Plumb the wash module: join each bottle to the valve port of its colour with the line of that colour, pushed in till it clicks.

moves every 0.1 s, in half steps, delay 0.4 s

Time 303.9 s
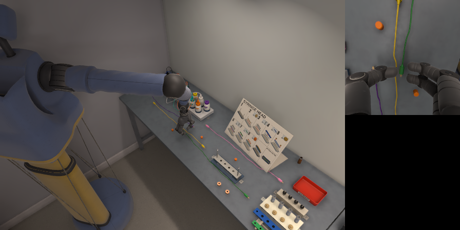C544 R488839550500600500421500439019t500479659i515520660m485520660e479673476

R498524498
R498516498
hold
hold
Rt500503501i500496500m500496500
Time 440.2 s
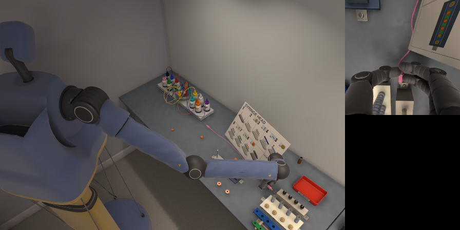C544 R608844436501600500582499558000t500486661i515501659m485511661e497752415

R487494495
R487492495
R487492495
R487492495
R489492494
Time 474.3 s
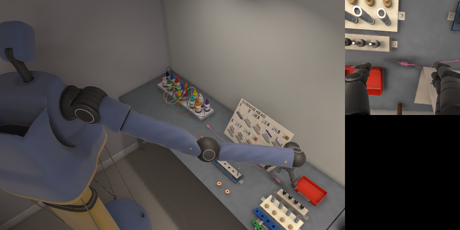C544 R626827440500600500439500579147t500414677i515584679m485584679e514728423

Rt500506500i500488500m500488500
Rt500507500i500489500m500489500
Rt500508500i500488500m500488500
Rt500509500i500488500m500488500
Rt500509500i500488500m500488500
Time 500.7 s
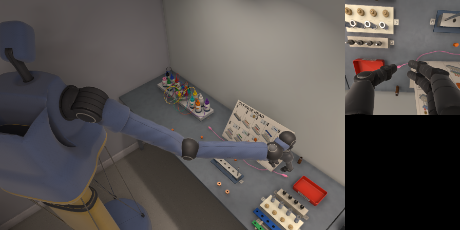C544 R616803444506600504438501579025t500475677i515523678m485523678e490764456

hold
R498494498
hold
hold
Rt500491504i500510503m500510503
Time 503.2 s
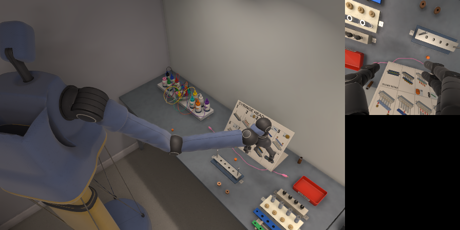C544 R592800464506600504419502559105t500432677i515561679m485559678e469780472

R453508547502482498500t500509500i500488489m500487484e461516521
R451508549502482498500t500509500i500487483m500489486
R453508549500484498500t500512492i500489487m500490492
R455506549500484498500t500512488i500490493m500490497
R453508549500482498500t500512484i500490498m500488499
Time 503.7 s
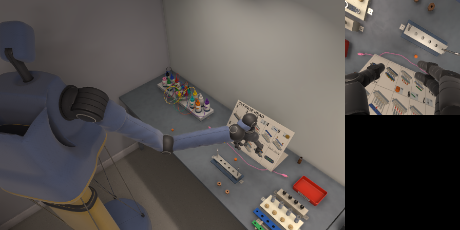C544 R579802477508600506411505545072t500446677i515542673m485538668e456786479

R455508549500482498500t500511489i500489500m500495500
R455508549500482500500t500508494i500495500m500495500
R456508550500480500500t500506498i500496500
R456508550500480498500t500505500
R456508552500482498500t500505500i500498500
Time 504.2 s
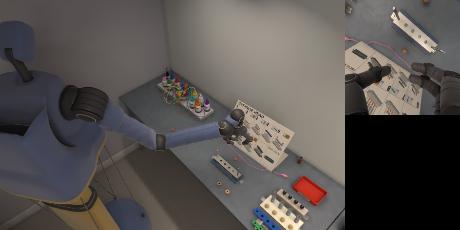C544 R567805491510599506405507530036t500465660i515525660m485523660e443790486

R458508552500482500500t500507500
R458510552498480500500
R460510552498480498500t500501499i500498499m500498499
R458512554500480500500t500504498i500495498m500495498
R460512554500478500500t500501500i500499500m500499500
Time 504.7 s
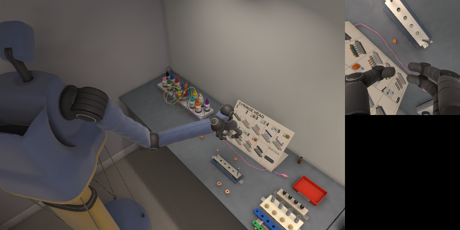C544 R555809506509599507401508512023t500475658i515521660m485520660e433792492

R462512553498478500500t500505499i500497499m500497499
R464512553498478500500t500500501i500503501m500503501
R465514555498478500500
R467516556498478500500
R469518554496476501500
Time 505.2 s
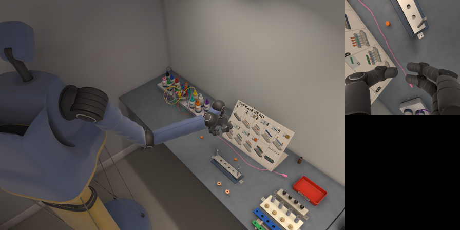C544 R545813520508599506401509492016t500479657i515518659m485517659e424793496

R471520553497476503500
R475520555498476502500
R478522558498474502500
R481526555497476503500
R489532552497474503500
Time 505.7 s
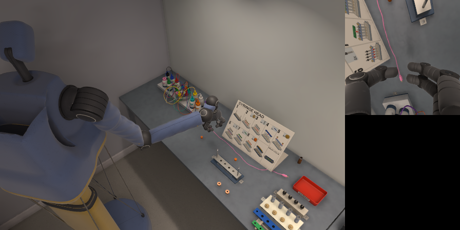C544 R536819537506600504406507468019t500479658i515520660m485520660e420793498

R494536548499474504500
R501538541499478504500
R506542536498480502500
R509538523498486502500
R509530512500492502500
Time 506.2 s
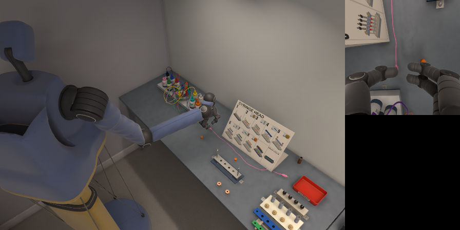C544 R533827551502600502415503448019t500479658i515520660m485520660e422792500

R506520507
R500514502
hold
R500498498
hold
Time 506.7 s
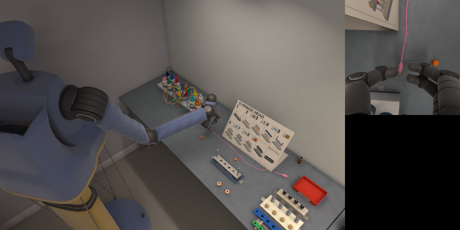C544 R536837557500600500421500439019t500479658i515520660m485520660e429791497

hold
R498496498500498500500
hold
hold
hold
hold
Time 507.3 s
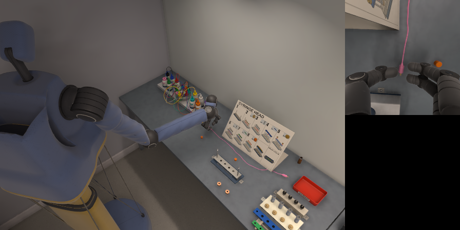C544 R536839557500600501421500438019t500479658i515520660m485520660e429791496

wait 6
R500496498
hold
R500496498
hold
hold
R499514496500510498500
R499530496498516498500
R499536496500514500500
R500534498
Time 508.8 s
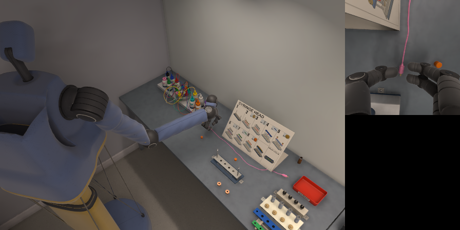C544 R536839557500600501421500438019t500479658i515520660m485520660e430791497

R498526498
R498514498
hold
hold
R498496498t500504500i500496500m500496500
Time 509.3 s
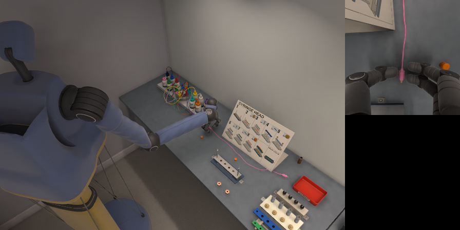C544 R537848557500600500416500446019t500479658i515520660m485520660e432793490

Rt500505500i500495500
Rt500505500i500495500m500495500
Rt500503500i500495500m500496500
Rt500503500i500495500m500496500
Rt500503500i500495500m500495500
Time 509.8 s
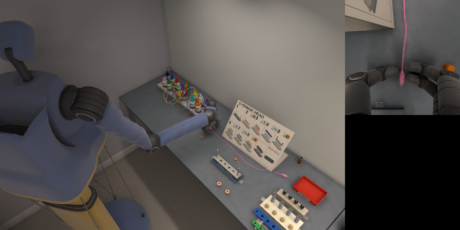C544 R537849557500600500416500446015t500481658i515518660m485518660e433793489

Rt500498500i500495500m500501500
Rt500498500i500495500m500501500
Rt500506496i500496497m500494497
Rt500506497i500498498m500494498
Ri500500499m500496499
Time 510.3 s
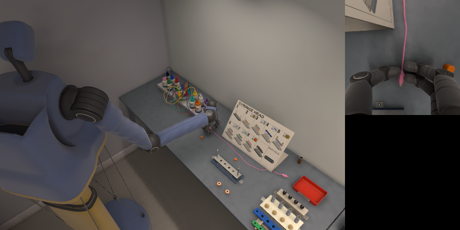C544 R537849556500600500416500446004t500485659i515511660m485513660e433793489

Rt500502500
hold
hold
hold
hold
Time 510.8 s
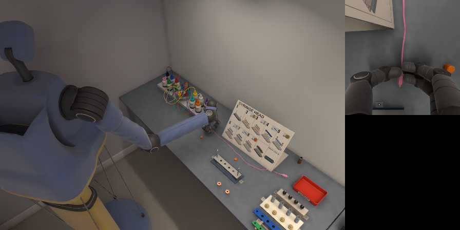C544 R537849556500600500416500446000t500487657i515507658m485512659e433793489

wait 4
Re516492509
R498496498
R497484497502502498500
R497468495507502492500
R498448490511500485500
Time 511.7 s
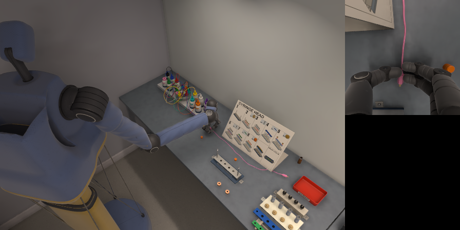C544 R537849556500600500416500446000t500487657i515508659m485512660e433793490

R497432486514500481500t500502499i500499500m500497499
R494424483518500478500t500503499
R494422481520500477500i500498500m500496499
R493426479520500477500t500504498i500498499m500496498
R493428477520500477500t500505498i500497499m500495498
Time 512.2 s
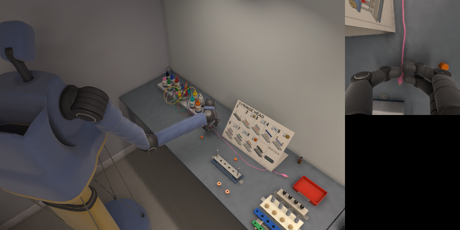C544 R537837554512599509417515447000t500488658i515508659m485511660e426795489

R490430473520500477500
R489430470519500475500t500505497i500496498m500494497
R489432468519498475500t500506497m500493497
R488434464519498475500i500496498
R488436462522500477500t500507496i500495498m500492496
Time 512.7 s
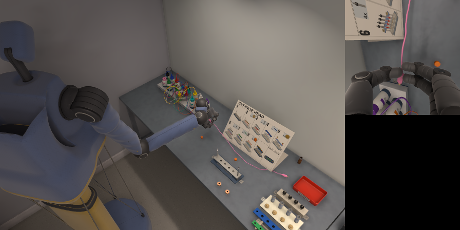C544 R536819549531592525422539452000t500489658i515507659m485511660e414800481

R485438458522498477500t500507496e491516363
R482440455521498475500t500508495i500495497m500491495e489510345
R480444453519498475500i500494497e484502342
R479448451518498478500t500509495m500490495e470496363
R478450447518496478500e459490378
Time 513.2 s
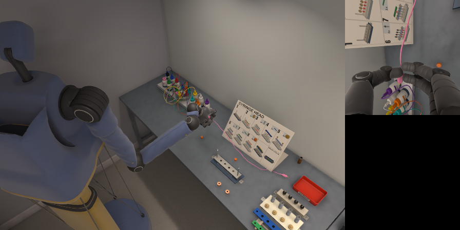C544 R533802540550577540434564460000t500489658i515506659m485511661e409806455

R475454442518496478500t500510494i500494496m500489494e453488379
R471458433515496476500i500493496
R468464429512496479500t500510494i500492496m500488493
R471470431510496481500t500511493
R472480436507498486500i500492495e444478428
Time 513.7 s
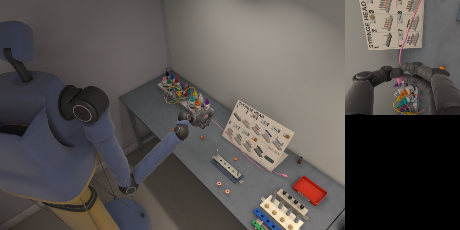C544 R528787525563556553451582471000t500490658i515505659m485511661e400804420

R472486438504498489500t500512493i500491495m500487493e466464399
R474492438500496490500t500512492m500487492e476460397
R474494438498494492500t500513492i500490494m500486492
R471500431495494495500m500486491
R467506423491494496500t500514491i500489494m500485491
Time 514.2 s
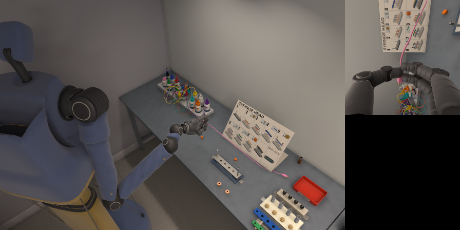C544 R521781510568545558462589475000t500490658i515505659m485511662e385798396

R468520427484492499500
R470534437478490505500t500514490i500488493
R475544452476488511500t500515490m500484490e542450419
R479552468474488514500e567454430
R482554483475490516500t500516489i500488492m500483489e585458439
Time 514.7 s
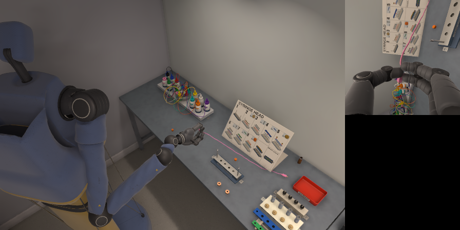C544 R513783491566547558468588466000t500491658i515505659m485511662e377786372

R484556491473490518500i500487492e601458447
R485554495473490518500t500516489m500483489e614458457
R485556497474490520500t500517488i500486491
R486558501476490520500m500482488
R488558503476490520500t500517488i500485491
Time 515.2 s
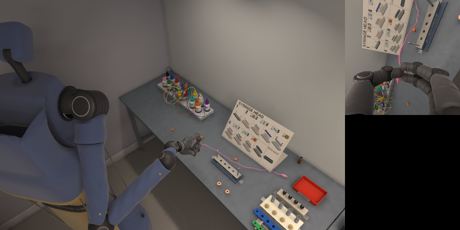C544 R508797482554566552463574444000t500491658i515505659m485510662e392775356

R489558504476488522500t500518487m500481487
R491558506476488522500i500484490e642462512
R493558506476490522500t500519487e635468528
R493556508476490524500t500519486m500480486e630470535
R495556507478490523500t500519486i500483489
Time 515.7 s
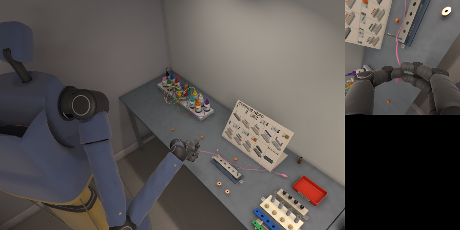C544 R504816481535586538458550424000t500492658i515505659m485509662e423765350

R496558509478490523500t500520485i500482489m500479485
R498558509478490523500
R500556508478490523500e603476560
R500550508482492522500e604460555
R500546508484492520500e603448549
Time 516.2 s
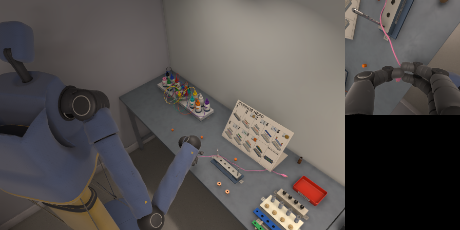C544 R502831482516596524458529414000t500493658i515505659m485509663e453758359

R499536506487494515500e581456544
R498526502490496512500e557468535
R498512500495496507500e531482522
Rt500518487i500484490m500481486
R496500499500500500500t500519486i500482489m500480486
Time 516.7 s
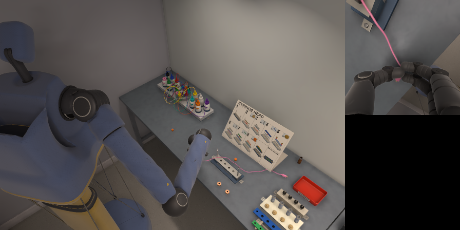C544 R502847484496600507461505408000t500493658i515505660m485509663e479748373

Rt500520485m500480485
R498498500
hold
hold
hold
